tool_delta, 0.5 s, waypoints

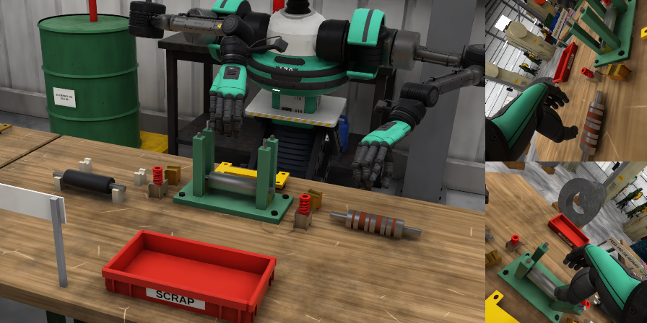R 1 447 1210, 3 100 -1, -16 0 -99, 52, tips 15 13 124, 21 81 125, 4 80 125, -12 81 121, -28 92 108. L 297 523 1103, -2 93 -38, 88 19 43, 52, tips 15 -13 124, 21 -80 126, 5 -80 125, -12 -81 122, -27 -88 110. Base. Camera 637, 1 40 92, 100 -3 0

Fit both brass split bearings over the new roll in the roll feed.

R457477459481481466499t500500500i500500500m500500500r500499500l500495501 L565478482534468558501t500500500i500500500m500499500r500500500l500505500 B500500500
